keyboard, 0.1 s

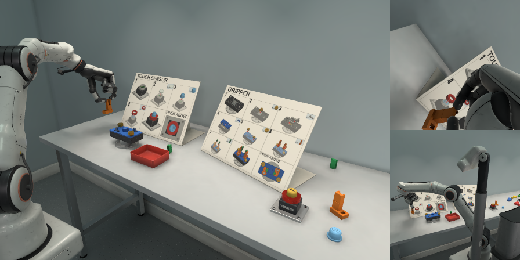R -422 362 1287, 34 92 -18, 60 -7 80, 6, tips 25 46 154, 26 83 157, 9 64 89, -14 61 79, -31 59 72. Base. Camera 521, 0 37 93, 100 1 0

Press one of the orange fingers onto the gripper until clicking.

> x6 B 3 -28 0.0
